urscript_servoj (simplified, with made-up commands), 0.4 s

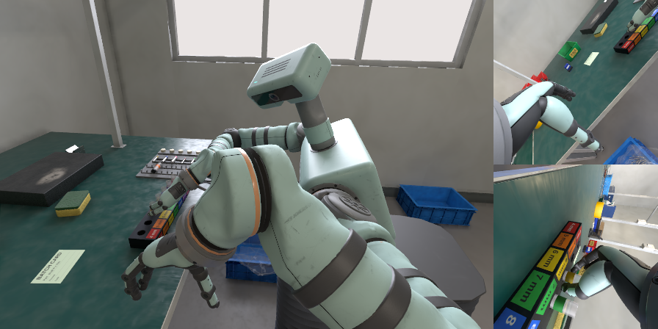R joints 99 35 -65 113 50 -82 30, 592 89 47, 77 -9 -64, 15 99 4, 14, tips 14 21 104, 14 57 106, 6 38 54. L joints -44 74 108 128 139 -103 53, 355 434 194, 0 0 -100, -100 0 0, 81, tips 13 10 103, 18 -89 104, 3 -90 105. Torso joints 48. Base. Camera 224 648 494, 17 -88 -44, -98 -19 1
right: servoj([1.7343, 0.6077, -1.1412, 1.9729, 0.8734, -1.4346, 0.5174])
right: rq_move(212)
right: set_thumb([0.014, 0.021, 0.104])
right: set_index([0.014, 0.057, 0.106])
right: set_middle([0.006, 0.038, 0.054])
left: servoj([-0.7710, 1.2896, 1.8772, 2.2404, 2.4288, -1.7962, 0.9263])
left: rq_move(0)
left: set_thumb([0.013, 0.010, 0.103])
left: set_index([0.018, -0.089, 0.104])
left: set_middle([0.003, -0.090, 0.105])
set_torso([0.048])
set_base([0.000, 0.000, 0.0000])

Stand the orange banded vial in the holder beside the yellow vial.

right: servoj([1.7624, 0.6181, -1.1145, 1.9907, 0.9272, -1.4706, 0.5362])
right: set_index([0.013, 0.058, 0.106])
right: set_middle([0.005, 0.036, 0.061])
set_base([0.000, 0.000, -0.0003])
